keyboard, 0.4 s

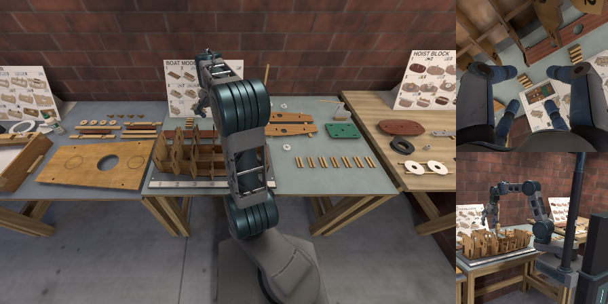R -60 514 632, 0 95 32, -26 -31 91, 74, tips 0 -47 157, 46 0 158, 0 47 157, -47 0 158. Base. Head 0 52. Camera 665, 0 78 62, 100 0 0

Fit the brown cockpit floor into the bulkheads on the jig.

> a54 f21 w35 i5 q14 l5
